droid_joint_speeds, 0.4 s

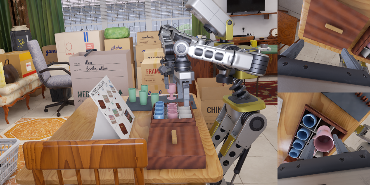R joints 117 28 -110 122 -73 72 -37, 327 -71 943, 0 0 -100, -82 -57 0, 52. L joints 123 82 -107 97 -84 105 -166, 377 461 1011, 0 0 -100, -3 -100 0, 110. Torso joints 362. Base. Camera 642 1634 1354, -7 -97 -25, -99 9 -6

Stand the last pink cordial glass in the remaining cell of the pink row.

[-0.01, -0.04, 0.00, 0.01, -0.02, -0.02, 0.04, 0.60, 0.00, 0.00, 0.00, 0.00, 0.00, 0.00, 0.00, 0.00, 0.000, 0.000, 0.000, 0.000]
